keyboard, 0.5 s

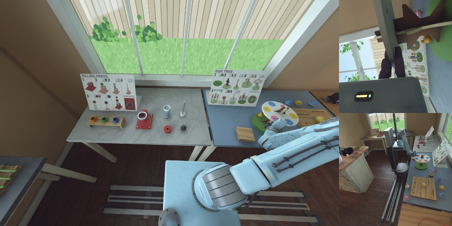R 707 628 411, 66 0 75, 0 100 0, 8. Base. Head 2 53. Camera 776, 0 80 61, 100 0 0

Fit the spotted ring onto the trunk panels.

> f26 s1 x8
